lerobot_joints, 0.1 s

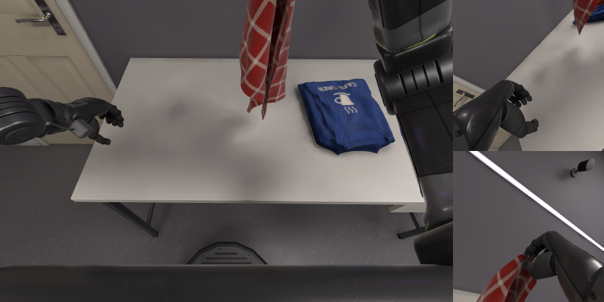R joints 85 15 -39 113 7 -108 50, 514 -92 1432, 74 0 -67, 66 -17 73, 0, tips 15 43 122, 21 57 125, 4 58 125, -13 53 121, -28 55 109. L joints 79 84 -90 129 54 -48 43, 401 305 1033, 9 -2 -100, -96 25 -9, 42, tips 15 -19 124, 21 -75 125, 4 -75 125, -13 -76 122, -28 -77 109. Torso joints 391. Base. Head 0 57. Camera 61 5 1470, 54 0 -84, 0 -100 0
{"right_j1.pos": 84.8, "right_j2.pos": 14.8, "right_j3.pos": -39.0, "right_j4.pos": 113.4, "right_j5.pos": 7.3, "right_j6.pos": -107.7, "right_j7.pos": 49.9, "right_grip.pos": 0, "right_thumb_x.pos": 15.0, "right_thumb_y.pos": 42.9, "right_thumb_z.pos": 122.1, "right_index_x.pos": 21.1, "right_index_y.pos": 57.4, "right_index_z.pos": 124.6, "right_middle_x.pos": 4.3, "right_middle_y.pos": 57.7, "right_middle_z.pos": 124.6, "right_ring_x.pos": -12.8, "right_ring_y.pos": 53.4, "right_ring_z.pos": 121.5, "right_little_x.pos": -28.1, "right_little_y.pos": 54.9, "right_little_z.pos": 109.4, "left_j1.pos": 78.8, "left_j2.pos": 84.2, "left_j3.pos": -89.6, "left_j4.pos": 129.3, "left_j5.pos": 54.4, "left_j6.pos": -48.0, "left_j7.pos": 43.3, "left_grip.pos": 43, "left_thumb_x.pos": 14.6, "left_thumb_y.pos": -18.6, "left_thumb_z.pos": 123.8, "left_index_x.pos": 21.3, "left_index_y.pos": -75.3, "left_index_z.pos": 125.3, "left_middle_x.pos": 3.8, "left_middle_y.pos": -75.0, "left_middle_z.pos": 125.0, "left_ring_x.pos": -12.5, "left_ring_y.pos": -75.6, "left_ring_z.pos": 121.5, "left_little_x.pos": -27.7, "left_little_y.pos": -77.5, "left_little_z.pos": 109.2, "t1.pos": 391.3, "forward.pos": 0.0, "left.pos": 0.0, "turn_left.pos": 0.0, "pan.pos": -0.1, "tilt.pos": 57.3}

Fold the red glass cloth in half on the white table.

{"right_j1.pos": 84.7, "right_j2.pos": 14.9, "right_j3.pos": -38.9, "right_j4.pos": 113.6, "right_j5.pos": 7.4, "right_j6.pos": -107.7, "right_j7.pos": 49.8, "right_grip.pos": 0, "right_thumb_x.pos": 15.9, "right_thumb_y.pos": 48.5, "right_thumb_z.pos": 119.7, "right_index_x.pos": 20.2, "right_index_y.pos": 52.3, "right_index_z.pos": 123.1, "right_middle_x.pos": 4.4, "right_middle_y.pos": 54.9, "right_middle_z.pos": 123.3, "right_ring_x.pos": -12.8, "right_ring_y.pos": 53.9, "right_ring_z.pos": 121.3, "right_little_x.pos": -27.9, "right_little_y.pos": 55.3, "right_little_z.pos": 109.4, "left_j1.pos": 78.8, "left_j2.pos": 84.0, "left_j3.pos": -89.6, "left_j4.pos": 129.4, "left_j5.pos": 54.2, "left_j6.pos": -48.2, "left_j7.pos": 43.5, "left_grip.pos": 43, "left_thumb_x.pos": 14.8, "left_thumb_y.pos": -18.4, "left_thumb_z.pos": 123.8, "left_index_x.pos": 21.3, "left_index_y.pos": -75.5, "left_index_z.pos": 125.3, "left_middle_x.pos": 3.8, "left_middle_y.pos": -74.5, "left_middle_z.pos": 124.9, "left_ring_x.pos": -12.5, "left_ring_y.pos": -74.9, "left_ring_z.pos": 121.5, "left_little_x.pos": -27.6, "left_little_y.pos": -77.6, "left_little_z.pos": 109.1, "t1.pos": 391.3, "forward.pos": 0.0, "left.pos": 10.4, "turn_left.pos": 0.0, "pan.pos": -0.1, "tilt.pos": 57.2}
